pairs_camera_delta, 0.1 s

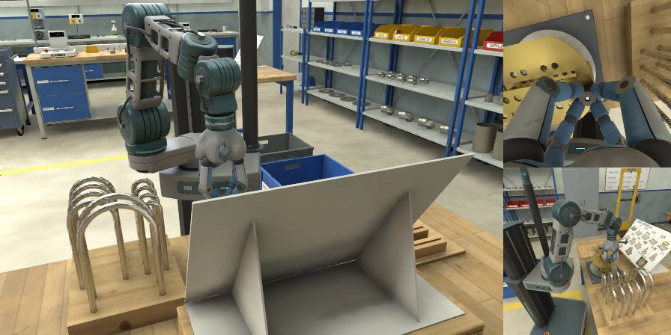R -61 64 887, 2 93 38, -80 -21 56, 20, tips 0 -20 157, 20 0 157, 0 20 157, -19 0 158. Base. Camera 561, -2 -93 -37

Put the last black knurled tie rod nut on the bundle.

position x=-1 y=+0 z=-1 rotation rx=-0.2 ry=-11.8 rz=-4.8 grip=+4 thumb thumb_x=+0 thumb_y=-3 thumb_z=+0 index index_x=+3 index_y=+0 index_z=+0 middle middle_x=+0 middle_y=+3 middle_z=+0 ring ring_x=-3 ring_y=+0 ring_z=+0 | base forward=+0 left=+0 turn_left=+0.0
